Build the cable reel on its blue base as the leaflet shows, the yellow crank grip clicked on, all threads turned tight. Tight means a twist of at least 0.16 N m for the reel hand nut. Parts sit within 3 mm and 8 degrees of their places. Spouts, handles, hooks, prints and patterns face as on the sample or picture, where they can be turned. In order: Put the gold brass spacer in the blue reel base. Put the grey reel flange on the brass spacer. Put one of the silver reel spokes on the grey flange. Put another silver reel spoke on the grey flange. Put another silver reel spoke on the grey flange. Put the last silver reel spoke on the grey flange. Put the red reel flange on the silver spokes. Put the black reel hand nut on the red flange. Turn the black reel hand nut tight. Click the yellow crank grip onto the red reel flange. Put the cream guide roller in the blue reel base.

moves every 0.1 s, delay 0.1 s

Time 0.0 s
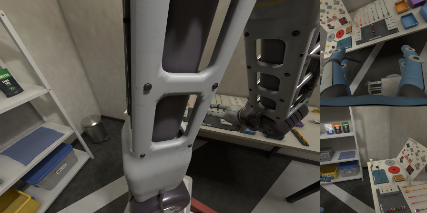C537 R573588344512568572587527459126t518426647i518574647m482574647r482426647e507472281 E427536

hold
R497500502501497499500t500504500i500496500m500496500r500504500
R493500506502492499500t500507500i500493500m500493500r500507500
R486500513503484498500t500510500i500490500m500490500r500510500
R478500520505476496500t500510500i500490500m500490500r500510500
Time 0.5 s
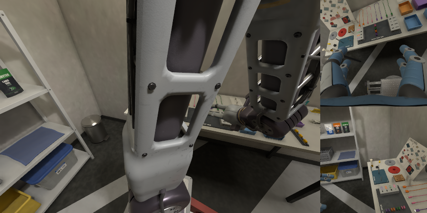C537 R570588346507567574590527467120t518432647i518568647m482568647r482432647e508472281 E427536

R470500526507470495500t500509500i500490500m500490500r500510500
R466500530507467494500t500506500i500490500m500490500r500510500
R463500533507466494500t500505500i500489500m500489500r500511500
R461500535507466494500t500505500i500489500m500489500r500511500
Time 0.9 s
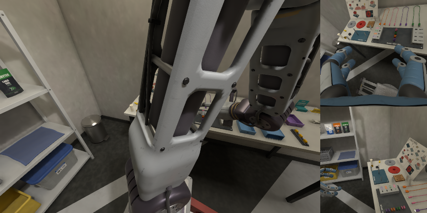C537 R557587357480561577597520510097t518443647i518555647m482555647r482445647e516474285 E427536

R459500536506467495500t500507500i500489500m500489500r500511500
R457500537505469495500t500508500i500489500m500489500r500511500
R456500537504471495500t500508500i500489500m500489500r500511500
R457500538503473496500t500508500i500489500m500489500r500511500
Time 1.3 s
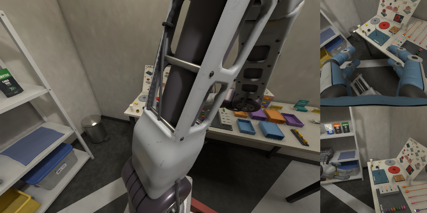C537 R539587372451558565584511554075t518451647i518542647m482542647r482458647e523476295 E427536

R457500538503476496500t500508500i500489500m500489500r500511500
R457500538502479496500t500508500i500495500m500495500r500505500
R456500538502481496500t500509500i500495500m500495500r500505500
R456500538501483496500t500510500
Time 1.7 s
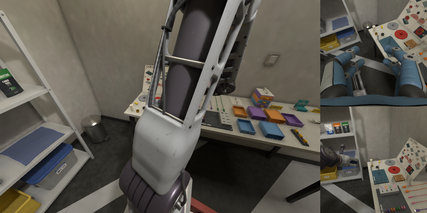C537 R521587387435560547561504579055t518461647i518532647m482532647r482468647e522479307 E427536

R456500538500486496500t500506498i500488497m500488497r500512497
R457500538500488495500t500523493i500466487m500466487r500534487
R457500538500489495500t500502500i500502500m500502500r500498500
R457500538500491496500
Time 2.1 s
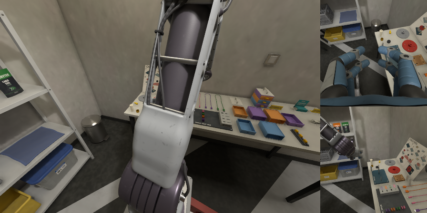C537 R502588403431565533544500590017t518479643i518511641m482511641r482489641e518482318 E427536

R457500538499493496500
R456499538499494495500
R456500537498495494500
R457500538498496495500i500501500m500501500r500499500
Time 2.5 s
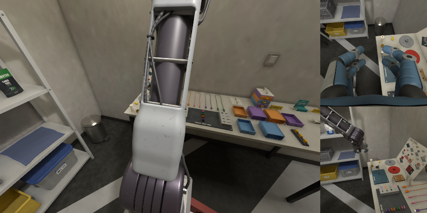C537 R484588418433570525534499594043t518471647i518529646m482529646r482471646e511486329 E427536

R457500538498497495500
R457500538499498494500
R456500537499499493500
R456501537498500493500
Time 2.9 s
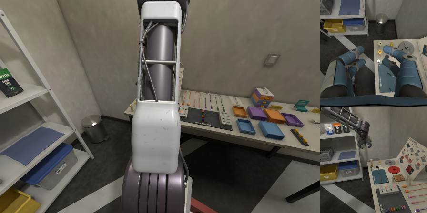C537 R466588434439576519529500596043t518471647i518530646m482530646r482470647e502491339 E427536

R459501535498500494500
R463501532498500494500
R472500525499500495500
R481500517499500497500
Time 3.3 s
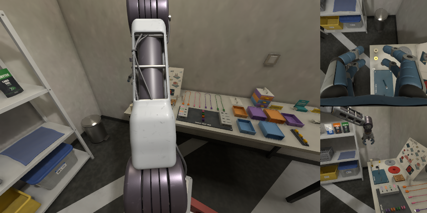C537 R450589448446583516529500596043t518471647i518530646m482530646r482470647e492500350 E427536

R491499508
R496500503500501499500
hold
R500500500500500500500
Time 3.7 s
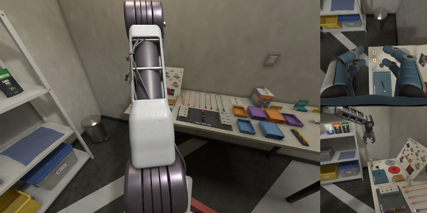C537 R446588451448584516530500596043t518471647i518530646m482530646r482470647e489504353 E427536

hold
hold
R499500499
B500500499
R497500498 B500500498
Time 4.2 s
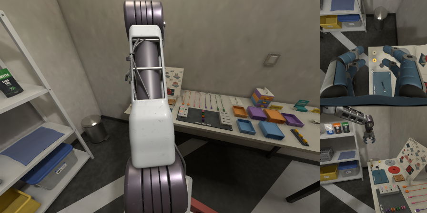C537 R446588451448584516529500596043t518471647i518530646m482530646r482470647e489504353 E427536

R496500498500499500500 B500500497
R495500497 B500500496
R494500496500499500500 B501500495
R493500495500499500500 B501500494
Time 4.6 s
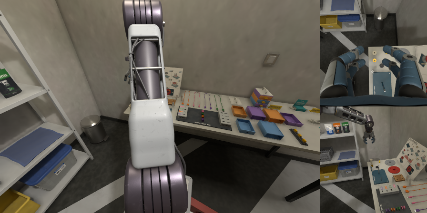C537 R445589450448584515528500596043t518471647i518530646m482530646r482470647e488503353 E427536

R491500495500498500500 B501500493
R490500494 B500500492
R488500492500498500500 B500500491
R488500491500498500500 B501500491
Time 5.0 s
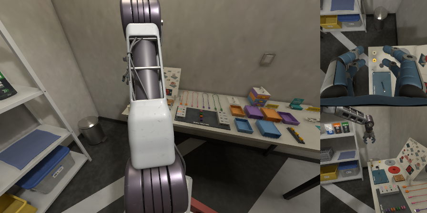C537 R441589448448584514527500596043t518471647i518530646m482530646r482470647e487502352 E427536

R487500491500498500500 B501500490
R486500491500498500500 B501500488
R485500490500497500500 B501500487
R484500488500497500500 B501500487
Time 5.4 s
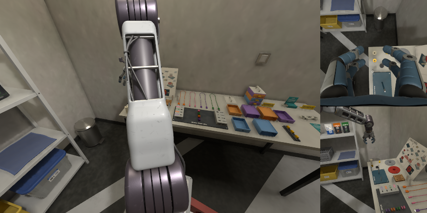C537 R436588444447584513524500597043t518471647i518530646m482530646r482470647e485501350 E427536

R483500487500497500500 B501500486
R483499487500497500500 B501500485
R482501486500497500500 B502500484
R481500484500497500500 B502500483
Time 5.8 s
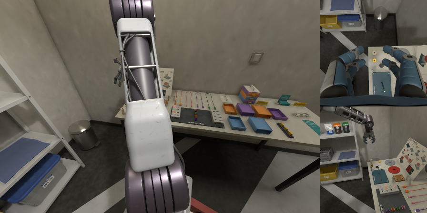C537 R429589439447584511519500598043t518471647i518530646m482530646r482470647e482499347 E427536

R480500484500496500500 B501501482
R480499483500496500500 B501501482
R479500482500496500500 B501500482
R478501481500496500500 B502500481
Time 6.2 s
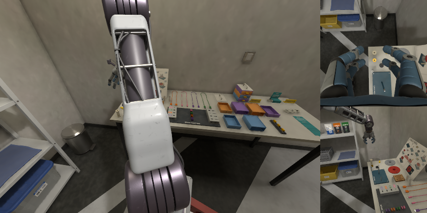C537 R421588432446584508514500599043t518471647i518530646m482530646r482470647e478497344 E427536

R478500480500496500500 B502500480
R478499479500496500500 B502500479
R477500478499496500500 B502501478
R477500477500496501500 B502501478
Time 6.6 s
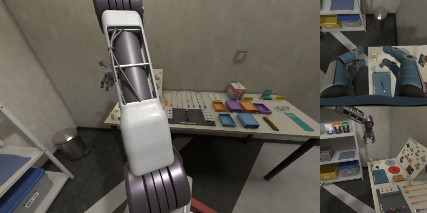C537 R412589424446584505509500600043t518471647i518530646m482530646r482470647e475495340 E427536

R477501477500495500500 B502500477
R477499476500495500500 B502500477
R477500475500495500500 B502501477
R477500473500495500500 B502501476
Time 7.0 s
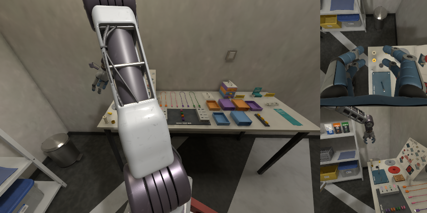C537 R402589414446584502502500600043t518471647i518530646m482530646r482470647e471493336 E427536

R477500473499495500500 B502500475
R477500472499495500500 B502500475
R477500472500495500500 B502501475
R478500470500495500500 B502501475
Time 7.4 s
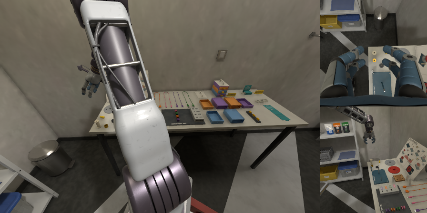C537 R393589403446584497495500600043t518471647i518530646m482530646r482470647e467492332 E427536

R478500470500495500500 B502501474
R478500470500495500500 B502501474
R479500469500495500500 B502501474
R479500469500495500500 B502501474
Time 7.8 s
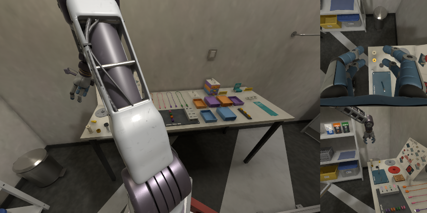C537 R383589390446584494488500599043t518471647i518530646m482530646r482470647e464490326 E427536

R480499467500495501500 B502501474
R480500467499494500500 B502501474
R481500467499494500500 B502501474
R481500467500495500500 B502501473
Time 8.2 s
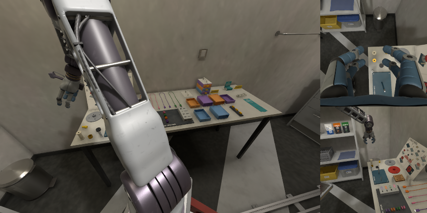C537 R375588377447584490481500598043t518471647i518530646m482530646r482470647e461488321 E427536

R483500467500495500500 B502501473
R483500466500495500500 B502501474
R484501466500495500500 B502502474
R484499466500494500500 B502502474
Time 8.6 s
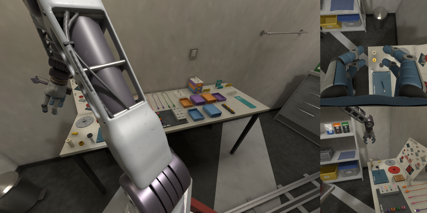C537 R367589363448584486473500596043t518471647i518530646m482530646r482470647e458487316 E427536

R485499467500494500500 B503501474
R486500467499495500500 B502501474
R486500466499495500500 B502502474
R487500466500495500500 B502501475
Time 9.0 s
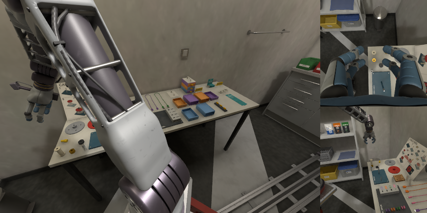C537 R361589348449584482466500594043t518471647i518530646m482530646r482470647e456486310 E427536

R487501467500495500500 B502501475
R489499467500495501500 B501501476
R490500468500495501500 B501502476
R491500468500495500500 B501502477
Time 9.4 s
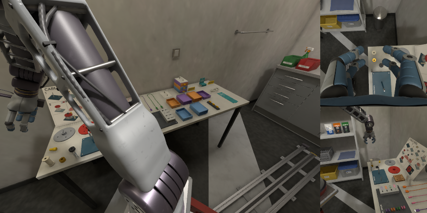C537 R356588334450584478459500591043t518471647i518530646m482530646r482470647e454485305 E427536

R491500468500495500500 B502501477
R491500469500496500500 B502501477
R492500470500496500500 B501501478
R493499470500496500500 B501501479
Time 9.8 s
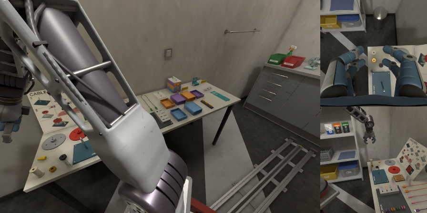C537 R352589321452584475453500588043t518471647i518530646m482530646r482470647e453485301 E427536

R494501471499496500500 B501501479
R495500471499496500500 B501502479
R495501473500496500500 B501502480
R495500473500496500500 B502501481
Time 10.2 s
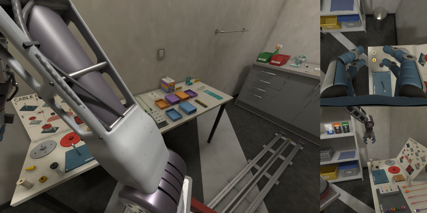C537 R350589309453584472448500586043t518471647i518530646m482530646r482470647e452484296 E427536

R495500475500496500500 B501501482
R496500477500496500500 B501501483
R497499476500496500500 B501501484
R496501479500497500500 B501501484
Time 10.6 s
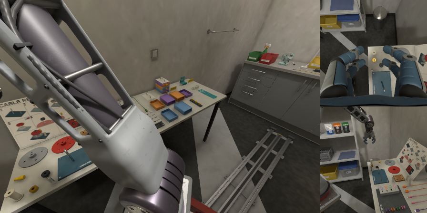C537 R348588298455584470443500582043t518471647i518530646m482530646r482470647e451484293 E427536

R498499477500497500500 B500501485
R498500481499497500500 B501501485
R498499480 B501501486
R498501483500498500500 B501501487
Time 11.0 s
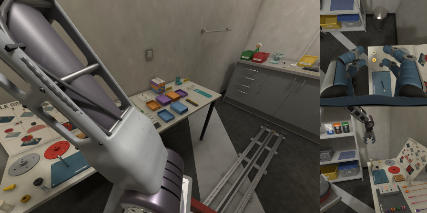C537 R347588289457584467440500580043t518471647i518530646m482530646r482470647e450484290 E427536

R499500483500497500500 B500501489
R498500486 B500501490
R499499486500498500500 B500500490
R499500488500498500500 B501500491
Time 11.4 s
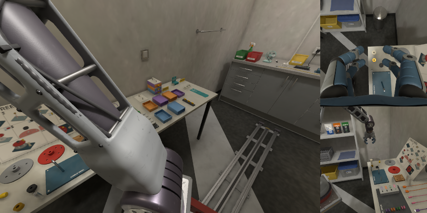C537 R346589282458584466437500578043t518471647i518530646m482530646r482470647e450484288 E427536

R500500489 B501501492
R499500490500499500500 B500501493
R500500491500499500500 B500500494
R499500494500499500500 B500500495
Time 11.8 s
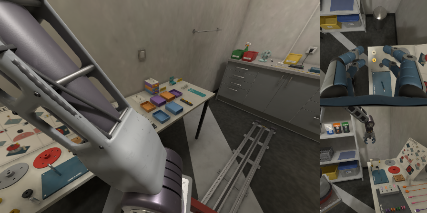C537 R346589277458584465436500577043t518471647i518530646m482530646r482470647e449484286 E427536

R500500495500499500500 B500500496
R500499496 B500500497
R500500498
R500500497 B500501499
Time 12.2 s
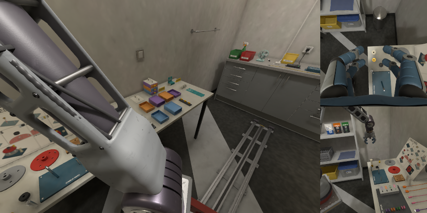C537 R346589275459584464435500576043t518471647i518530646m482530646r482470647e449484285 E427536

hold
hold
hold
hold
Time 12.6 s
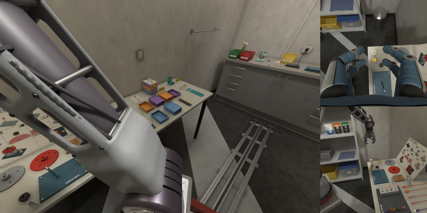C537 R346589274459584464435500576043t518471647i518530646m482530646r482470647e449484285 E427536

R500501500
R499504500e499504500
R498510501e497509501
R498518501e496515502
R499523500e495518502
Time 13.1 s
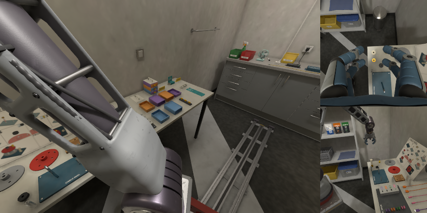C537 R346589274459584464435500576043t518471647i518530646m482530646r482470647e450483285 E427536

R499527500e494520502
R500526500e495519502
R501522500e498518501
R501521500e498518501
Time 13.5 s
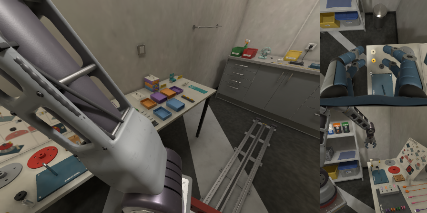C537 R350591273459584464435500576043t518471647i518530646m482530646r482470647e452481284 E427536

R500520500e499518501
R500521500e498519501
R501520499e499519501
R501522499e499519501
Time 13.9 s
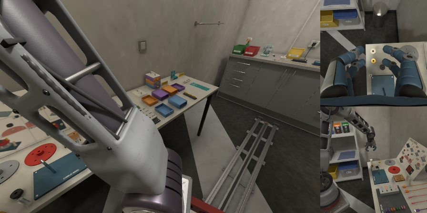C537 R354590272459584464435500576043t518471647i518530646m482530646r482470647e455480284 E427536

R501522500e499519501
R501521500e499519501
R501519500e501518501
R501515500e503518500
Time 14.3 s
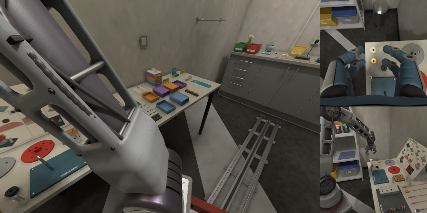C537 R357590271459584464435500576043t518471647i518530646m482530646r482470647e457479283 E427536

R501508500
hold
hold
hold
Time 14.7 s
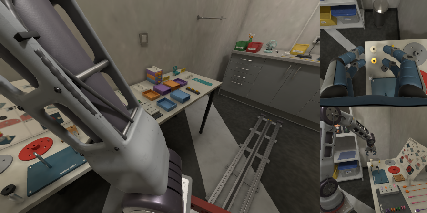C537 R358589271459584464435500576043t518471647i518530646m482530646r482470647e459479283 E427536

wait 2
E510500
E534501
E568503
E602504
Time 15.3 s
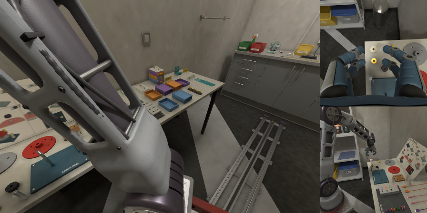C537 R360589276457584466438500578043t518471647i518530646m482530646r482470647e461479284 E429536

E629505
E645505
E648506
E637505
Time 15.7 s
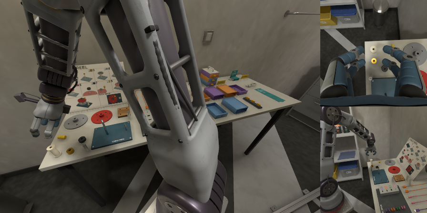C538 R398588335447584489480500598043t518471647i518530646m482530646r482470647e492479296 E456538

E614504
E580503
hold
hold
